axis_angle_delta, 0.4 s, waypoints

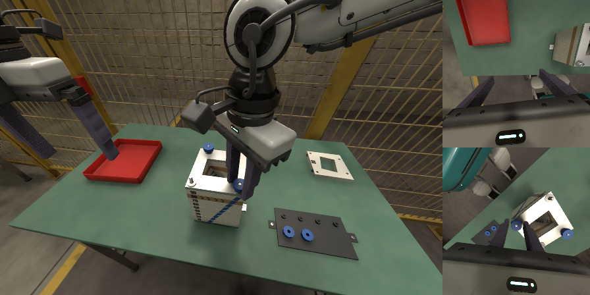R 342 -34 205, 0 0 -100, 83 56 0, 40. L 373 300 266, 0 0 -100, -1 -100 0, 128. Base. Head 1 41. Camera 154 1 472, 76 1 -65, 2 -100 0

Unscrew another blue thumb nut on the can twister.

right position: 0.1 0.0 0.0; rotation: 0.00 0.00 -1.00 17.0; gripper: 1.5
left position: 0.0 0.0 0.0
base: 0.0 0.0 0.0
